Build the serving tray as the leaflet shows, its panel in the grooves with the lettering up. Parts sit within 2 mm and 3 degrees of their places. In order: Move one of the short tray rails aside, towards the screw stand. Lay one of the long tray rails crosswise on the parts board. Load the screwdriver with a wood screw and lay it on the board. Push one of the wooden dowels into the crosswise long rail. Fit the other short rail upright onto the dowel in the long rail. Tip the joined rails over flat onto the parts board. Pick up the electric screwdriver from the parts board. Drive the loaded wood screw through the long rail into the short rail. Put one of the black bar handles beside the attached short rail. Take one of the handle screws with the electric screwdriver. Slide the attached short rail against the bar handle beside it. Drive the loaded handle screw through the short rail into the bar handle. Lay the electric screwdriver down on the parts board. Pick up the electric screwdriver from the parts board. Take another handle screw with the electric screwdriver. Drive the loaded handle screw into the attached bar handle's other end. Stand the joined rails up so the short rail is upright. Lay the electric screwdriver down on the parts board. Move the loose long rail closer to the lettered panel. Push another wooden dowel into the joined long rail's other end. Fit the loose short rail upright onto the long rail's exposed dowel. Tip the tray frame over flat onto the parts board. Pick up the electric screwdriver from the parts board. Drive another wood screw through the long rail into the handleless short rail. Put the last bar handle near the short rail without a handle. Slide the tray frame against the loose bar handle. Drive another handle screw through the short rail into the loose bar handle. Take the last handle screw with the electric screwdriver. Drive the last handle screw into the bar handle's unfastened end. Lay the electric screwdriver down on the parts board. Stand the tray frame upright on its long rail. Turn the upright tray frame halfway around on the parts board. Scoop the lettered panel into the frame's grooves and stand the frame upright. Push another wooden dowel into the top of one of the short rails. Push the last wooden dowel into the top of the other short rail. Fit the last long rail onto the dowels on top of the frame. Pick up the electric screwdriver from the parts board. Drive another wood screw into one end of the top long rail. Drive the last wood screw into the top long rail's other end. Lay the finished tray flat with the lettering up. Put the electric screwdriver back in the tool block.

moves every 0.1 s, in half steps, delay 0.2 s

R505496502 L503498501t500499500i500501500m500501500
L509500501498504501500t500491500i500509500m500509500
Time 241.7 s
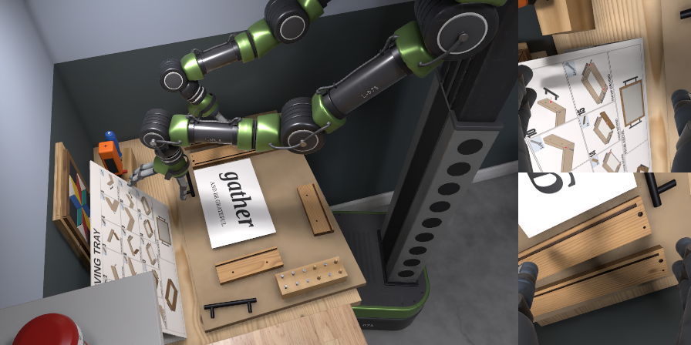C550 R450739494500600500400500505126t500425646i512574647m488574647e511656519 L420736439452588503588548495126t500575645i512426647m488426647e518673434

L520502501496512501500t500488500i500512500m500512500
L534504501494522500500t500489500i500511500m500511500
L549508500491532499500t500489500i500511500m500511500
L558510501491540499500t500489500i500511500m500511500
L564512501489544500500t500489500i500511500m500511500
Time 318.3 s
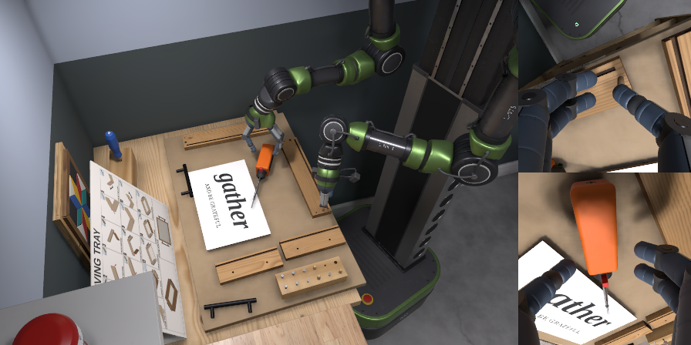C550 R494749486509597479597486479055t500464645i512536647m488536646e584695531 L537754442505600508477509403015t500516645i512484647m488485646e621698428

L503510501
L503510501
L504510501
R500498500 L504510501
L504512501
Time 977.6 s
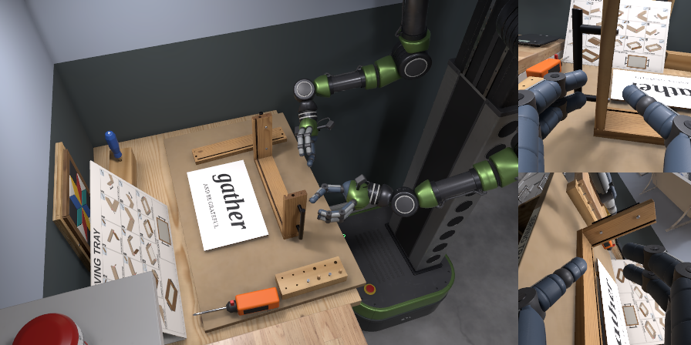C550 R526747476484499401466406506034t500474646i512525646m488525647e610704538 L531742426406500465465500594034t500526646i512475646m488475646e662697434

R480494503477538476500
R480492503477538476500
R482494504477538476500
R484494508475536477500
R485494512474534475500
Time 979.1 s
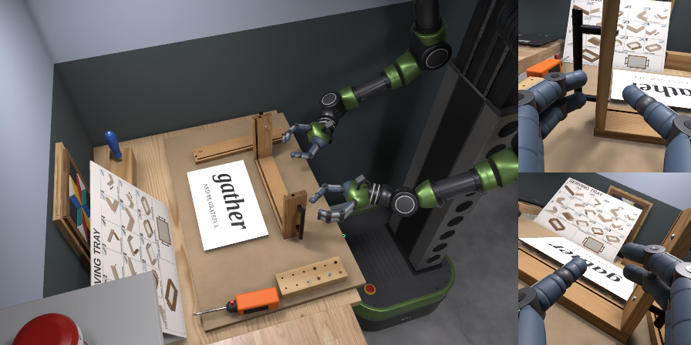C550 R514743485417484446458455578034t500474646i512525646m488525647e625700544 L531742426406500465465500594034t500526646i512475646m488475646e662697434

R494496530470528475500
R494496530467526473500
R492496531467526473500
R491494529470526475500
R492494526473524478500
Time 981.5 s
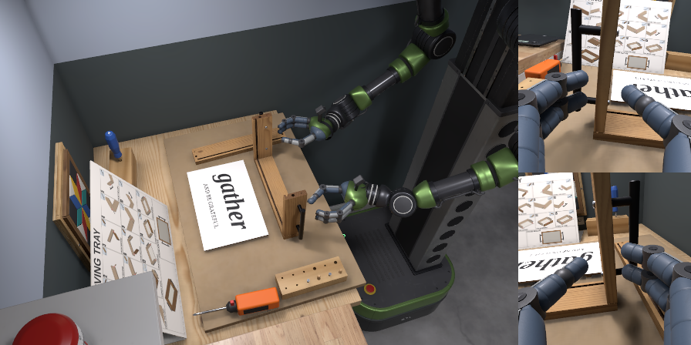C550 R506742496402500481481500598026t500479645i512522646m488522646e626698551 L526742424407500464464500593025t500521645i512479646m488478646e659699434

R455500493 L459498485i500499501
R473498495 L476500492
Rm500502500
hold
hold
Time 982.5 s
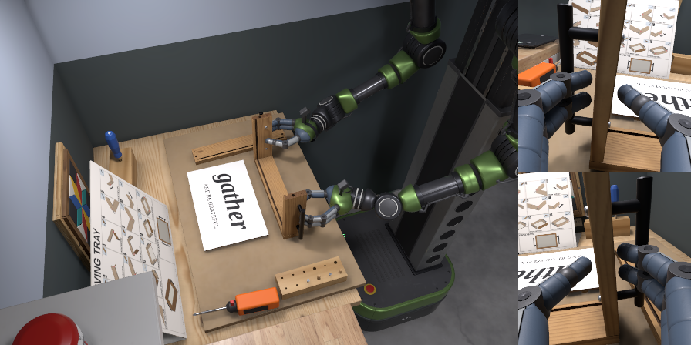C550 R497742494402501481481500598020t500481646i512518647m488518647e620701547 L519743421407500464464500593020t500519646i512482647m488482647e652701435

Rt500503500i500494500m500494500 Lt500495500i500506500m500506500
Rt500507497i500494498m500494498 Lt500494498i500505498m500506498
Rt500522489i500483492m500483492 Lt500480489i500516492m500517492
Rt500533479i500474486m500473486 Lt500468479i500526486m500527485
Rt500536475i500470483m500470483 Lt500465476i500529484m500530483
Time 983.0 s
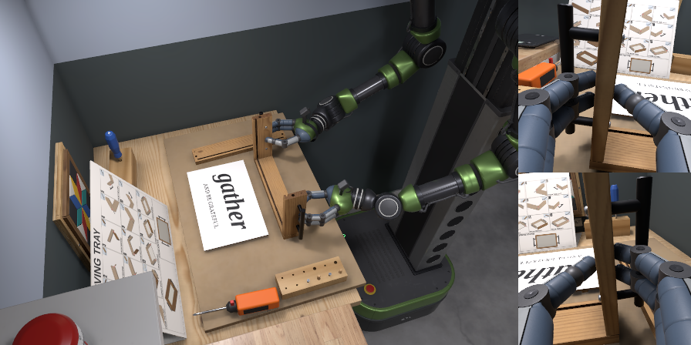C550 R498742494402501481481500598012t500485646i512514647m488514647e620701547 L519743421407500464464500593012t500515646i512486647m488486647e652701435

Rt500535476
Rt500534477 Lt500467478
Rt500534478
hold
hold
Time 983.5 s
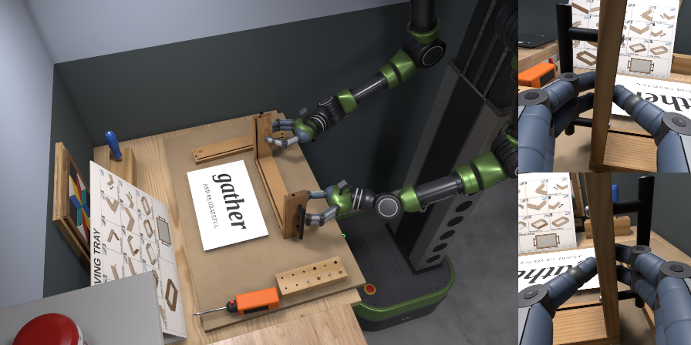C550 R497742494402501481481500598009t500487644i512513647m488513647e620701547 L518742421407500464464500593009t500513644i512487646m488487646e652701435

hold
hold
hold
R498494501501500496500 L497494499501500496500
R493490498503500490500 L491488499503500490500
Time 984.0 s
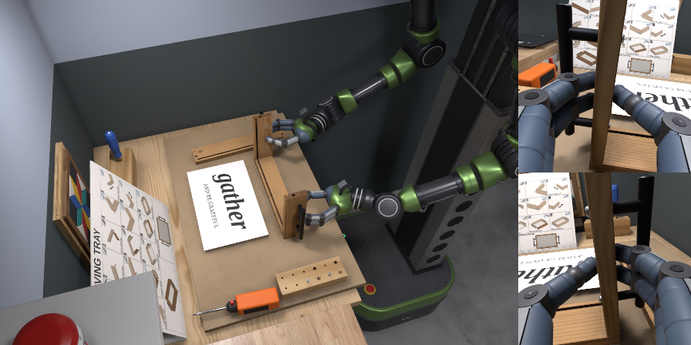C550 R497742494402501481481500598009t500487644i512513647m488513647e620701547 L518743421407500464464500593009t500513644i512487646m488487646e652701435

R486482496505500483500 L484480497505502483500
R479474495507500478500 L479474495507502478500
R474468492508500474500 L476470494508502474500
R471468491507500472500 L474468492509500471500
R469470492508500469500 L472470493508500469500
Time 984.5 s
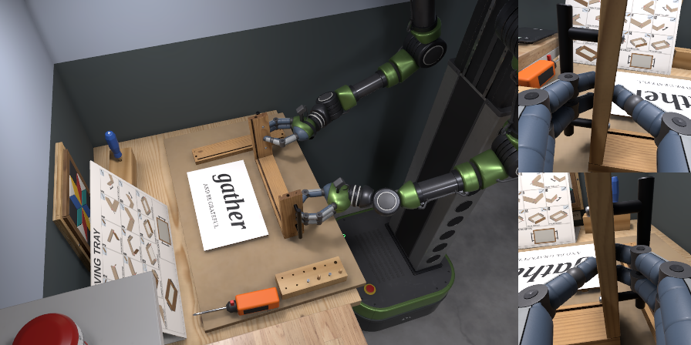C550 R495740493402511481481499598009t500488644i512514647m488513647e621701548 L516740421407511464464501593009t500513644i512487646m488487646e653701436

R469476492508500469500 L469474492508500469500
R472482493509500467500t500533479i500469482m500469482 L471482491508500468500
R474488492508500468500 L474488492509500467500
R479490495508500468500 L478492493509500467500
R486494496508500468500 L483492495510500469500
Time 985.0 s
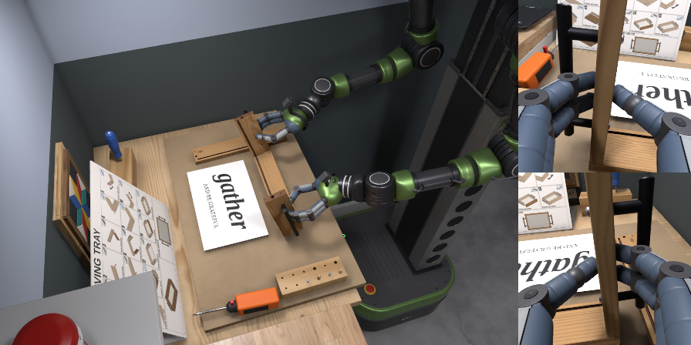C550 R488736491408535483480497598009t500487644i512513647m488513647e617702546 L509736419413535466465503594009t500513644i512487646m488487646e648702435

R493494498510502469500 L492494496510500469500
R502496499510502469500 L499496498508502469500
R509498501510502469500 L506498500508502468500
R517500505508502468500 L510500503508502468500t500467480m500530483
R519502506508502468500 L514502504509502467500
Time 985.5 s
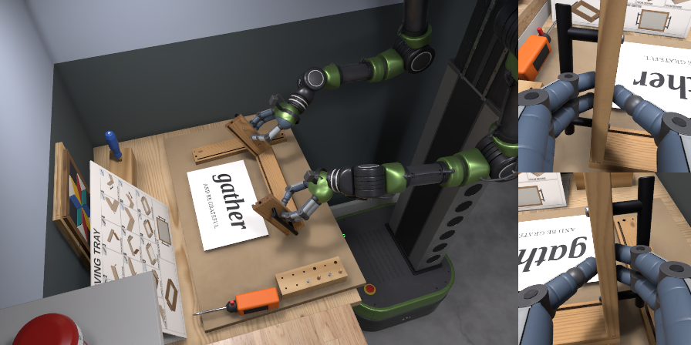C550 R486736491418556486480495598009t500487644i512513647m488513647e611704544 L507736418423556469466505594009t500513644i512487646m488487646e641704435

R524504508508504468500 L518504504510502469500
R529506509509504467500 L523504505508502469500
R531506510508502469500 L525506506508502468500
R534508511508502469500 L528506507508502468500
R536510511508502468500 L529510509508504468500
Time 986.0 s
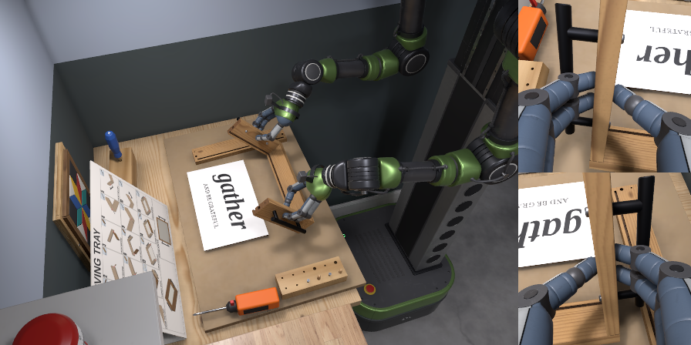C550 R491738492431572491481494598009t500487644i512513646m488513647e607705542 L510737419436572474469507595009t500513644i512487646m488487646e635705434

R536510511508504468500 L529510509508504468500
R534512511508502468500 L528512507508504468500
R534514511508502468500 L526514508508502468500
R532516512508502468500 L524514508508502468500
R529518511508502468500 L524516508508502468500
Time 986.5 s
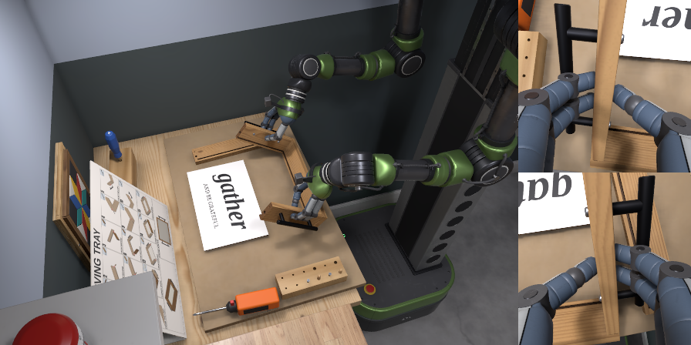C550 R499741494451587497481493598009t500487644i512513646m488513647e603705541 L516741421455587480473508596009t500513644i512487646m488487646e629706433

R525518510508502468500 L522518507508502468500
R522522507508502468500 L517522507508502468500
R517526507508502468500 L512526504508502468500
R510532505508502468500 L508530504508502468500
R506534504506500470500 L501532504508502469500
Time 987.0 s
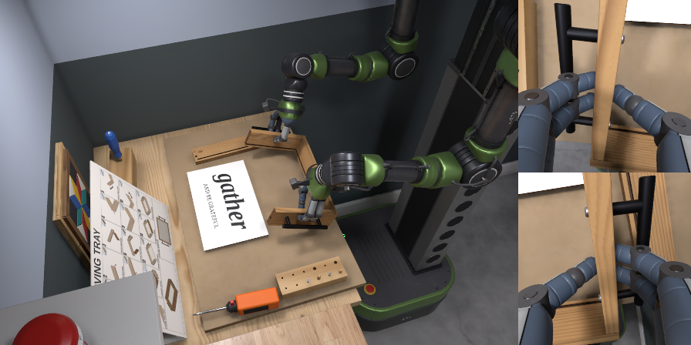C550 R503745496470595502481492598009t500487644i512513646m488513647e597706539 L520745422474595484475509596009t500513644i512487646m488487646e622706431

R501532502505500473500 L498532501507502472500
R496530501505500477500t500533480m500469482 L496530499506500475500
R496524499505500479500 L496526499505500479500
R496522499504500482500 L494520500504500482500
R496516499504500486500 L496518499504500486500
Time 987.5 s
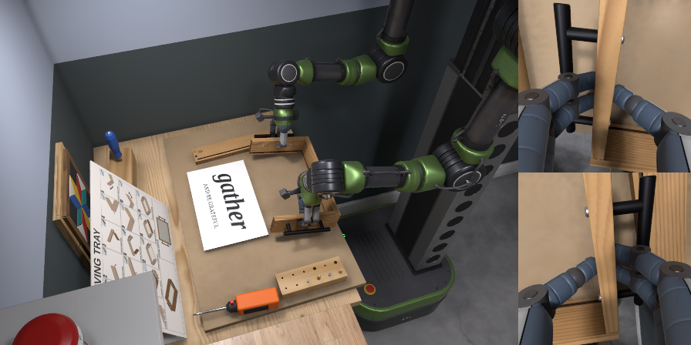C550 R504752497489599506480492598009t500487644i512513646m488513647e588706536 L520752422493599489478509597009t500513644i512487646m488487646e611706429

R498514501502500489500 L498514501502500489500
hold
hold
hold
hold
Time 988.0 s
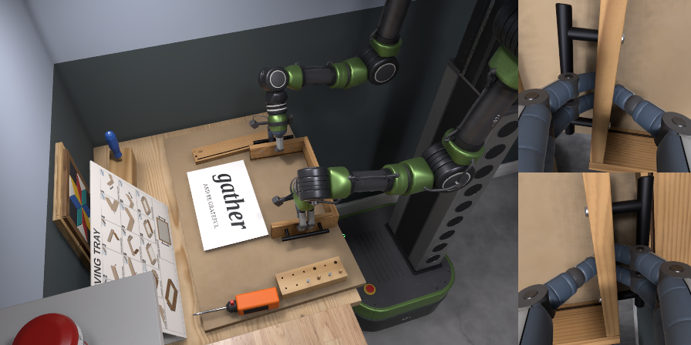C550 R503756496498600509479491597009t500487644i512513646m488513647e583706535 L520756422502600491479510597009t500513644i512487646m488487646e607705428

R498500501 L497500499
R496502499
Lt500468480m500531482
R497500499 L497500499
hold
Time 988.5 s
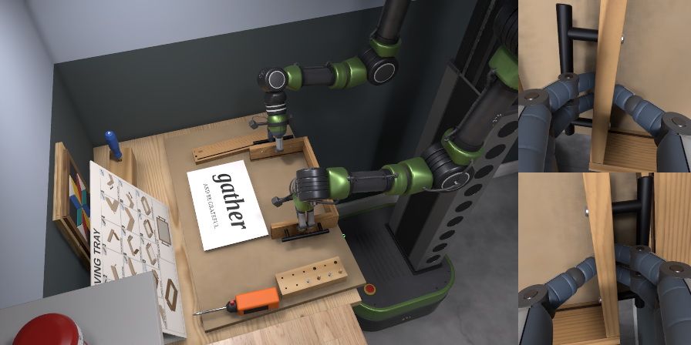C550 R503756496499600509479491597009t500487644i512513646m488513646e582706534 L519756422502600491479509597009t500513644i512487646m488487646e606705428

hold
hold
R495500498 L497498499
R490500497 L493498498
R489500498 L490498497
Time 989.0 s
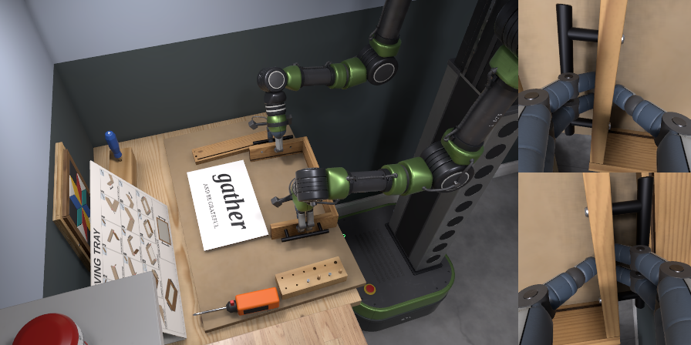C550 R503756496499600509479491597009t500487644i512513646m488513646e582706534 L519756422503600491479509597009t500513644i512487646m488487646e606705428

R489500498 L490500495
R490500497 L490500497
R490500497 L490498497
R489500498 L490498497
R488500496 L490498497
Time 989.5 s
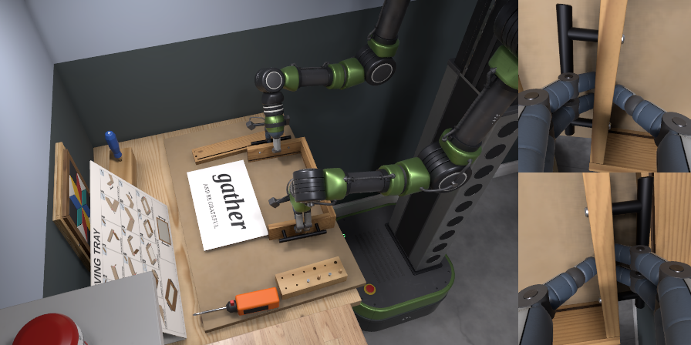C550 R501756496499600509479491597009t500487644i512513646m488513646e580706534 L517756422502600491479509597009t500513644i512487646m488487646e604704427

R490500497
hold
Rt500532481i500469482m500469481
hold
hold
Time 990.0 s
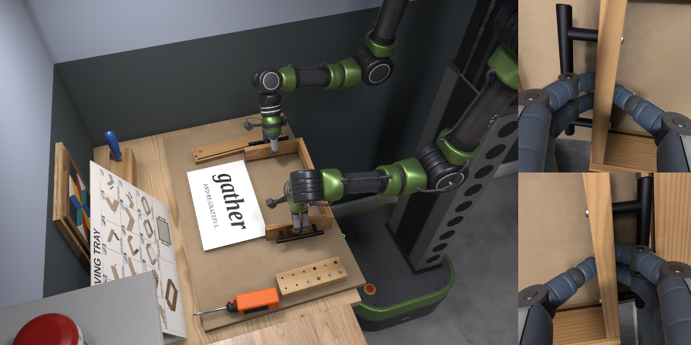C550 R499756495499600509479491597009t500487644i512513646m488513646e579705533 L516756421502600491479509597009t500513644i512487646m488487646e602704427

R499500503 L501500502
L499500503
R498500505 L498500505
R498500507 L498500507
R496500508 L496500508
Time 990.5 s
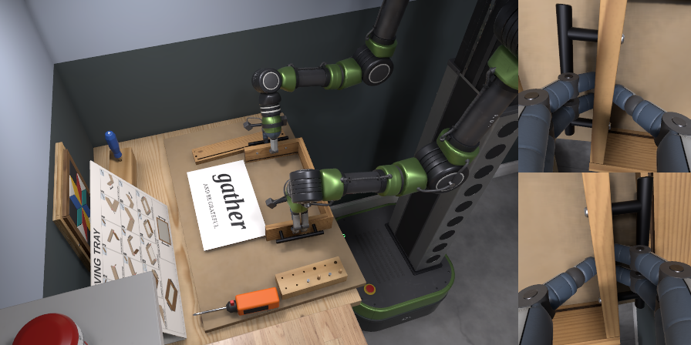C550 R499756495499600508479491597009t500487644i512513646m488513646e578705533 L515756421502600491479509597009t500513644i512487646m488487646e602704427

R498500507 L496500508
L498500507
R499500504
hold
hold
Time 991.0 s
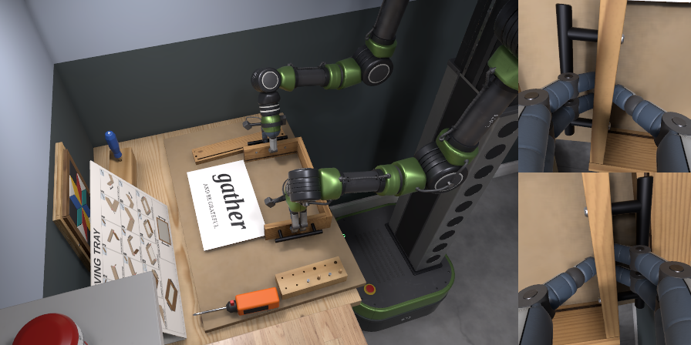C550 R498756496498600508479491597009t500487644i512513646m488513646e578705533 L515756422502600491479510597009t500513644i512487646m488487646e602704427

R499502504500498500500
R495502504 L500500506
R493502505 L498500507500498500500
R489500506500498500500 L498500507500496500500
R489500504500496500500 L498500507
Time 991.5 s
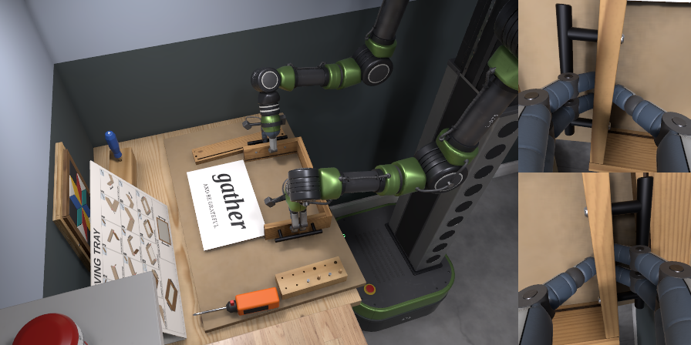C550 R498756496499600508479492597009t500486644i512513646m488512646e578705533 L515756422502600491479510597009t500513644i512487646m488487646e602704427

R486500503 L498500507501496502500
R486502503 L498500505
R488502502500498500500 L498500505500496500500
hold
L499500503500498500500
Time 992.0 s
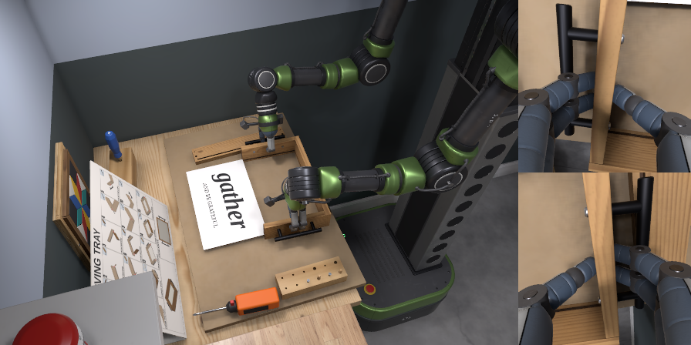C550 R496756497499600508477492597009t500486644i512513646m488513646e575705533 L514756423502600491477509597009t500513644i512487646m488487646e602704427

hold
R496500501
Lt500469481i500529484m500532481
hold
hold
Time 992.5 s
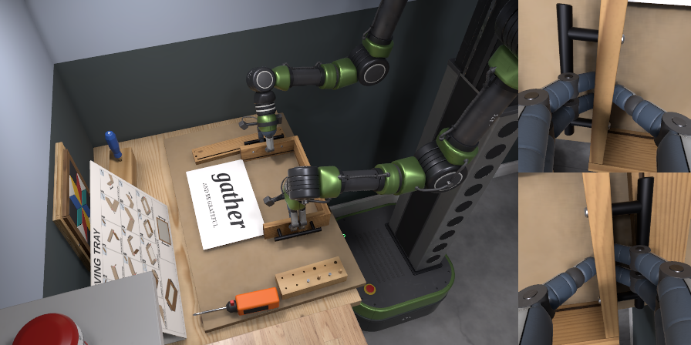C550 R496756497499600508476492597009t500486644i512513646m488512646e575705532 L514756423502600491476510597009t500513644i512487646m488487646e601704427

hold
R494502500501498502500 L499500503
R491500499 L496500501
R487500500 L496500501500498500500
R487500500500498500500 L494500502
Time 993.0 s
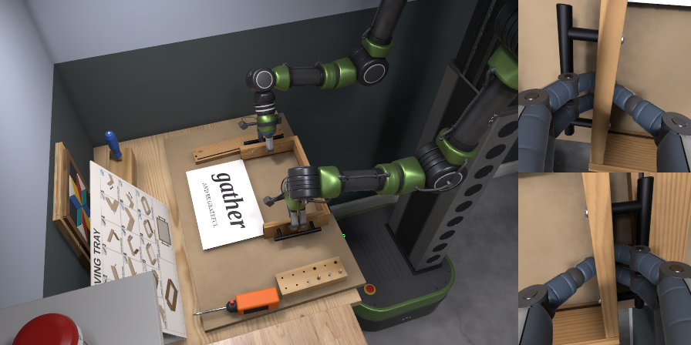C550 R495756497499600509476491597009t500487644i512513646m488512646e574705532 L514756423502600491476510597009t500513644i512487646m488487646e601704427

R487500500 L494500502500496500500
R489500500500498500500 L494500502
R491500499
hold
hold
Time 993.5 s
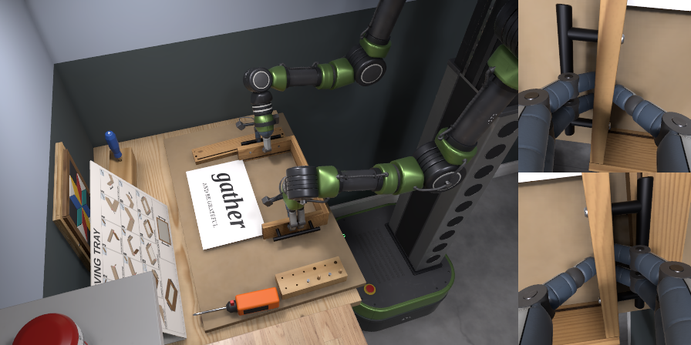C550 R493756497499600509474491596009t500487644i512513646m488513646e572704532 L513756424503600491474510596009t500513644i512487646m488487646e601704427

hold
hold
hold
R493500498 L494500500
R488500496 L489500498
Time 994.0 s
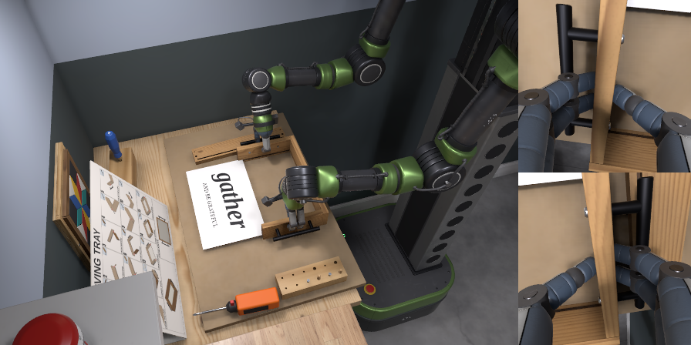C550 R493756497499600509474491596009t500487644i512513646m488513646e572704532 L513756424503600491474510596009t500513644i512487646m488487646e600704427

R483500495 L485500495
R481500494 L483500493
R483500493 L483500493
R480500492499498503500 L483500493
R476500492 L478500493
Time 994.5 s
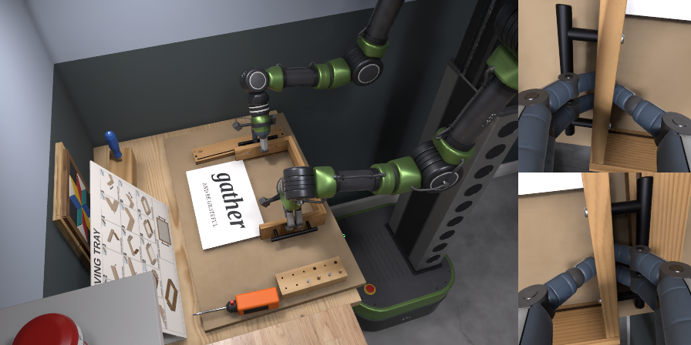C550 R490756496499600509474491596009t500487644i512513646m488513646e569704531 L510756423503600491474510596009t500513644i512487646m488487646e598703427

R469500490 L471498491
R462500488500500500500 L464498489
R457500488 L460500489
R455498486 L455498488
R455498486 L455498488
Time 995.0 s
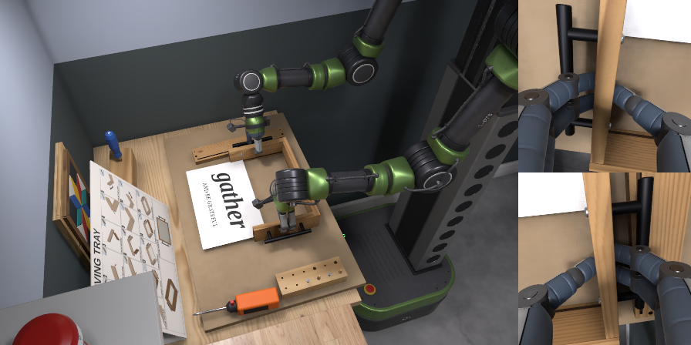C550 R485756494498600508473492596009t500487644i512513646m488513646e563702529 L505756421503600491474510596009t500513644i512487646m488487646e592701425

R457498488 L457498488
R460498489 L460498489
R471498491 L474498492
hold
hold
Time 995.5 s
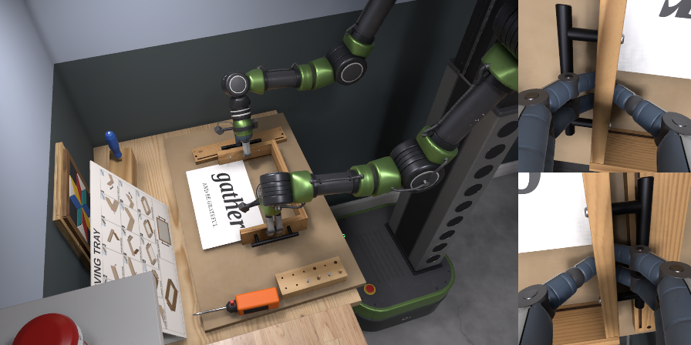C550 R475756492499600508473492596009t500487644i512513646m488513646e555699527 L495756419503600491474510596009t500513644i512487646m488487646e584698424

hold
Rt500532482i500469481
hold
R495498498 L495498498
R481498494 L481498494
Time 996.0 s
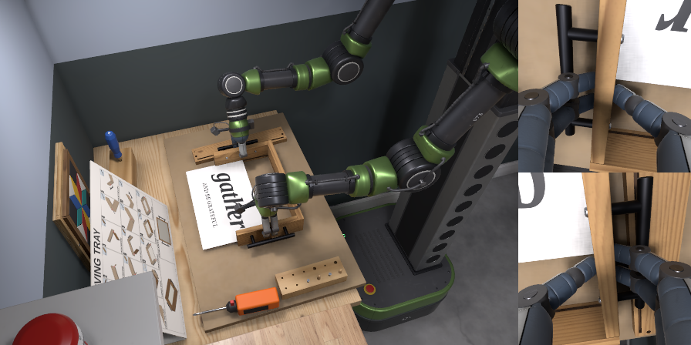C550 R474756492498600508473492596009t500486644i512513646m488513646e554698527 L495756419503600491474510596009t500513644i512487646m488487646e583697423

R467498491 L467498491
R459498487 L457498488
R455498488 L453498487t500469482m500532480
R455498488 L455498486
R455498488 L455498488
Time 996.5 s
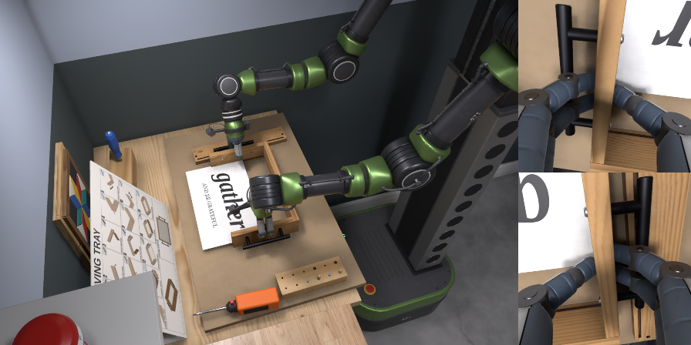C550 R469756490498600508473492596009t500486645i512512646m488512646e548695525 L490756417503600491474510596009t500513644i512487646m488487646e577694422

R455498488 L455498488
R455498486 L455498486
R455498486 L455498486
R460498489 L460498489
R469498490 L467498491
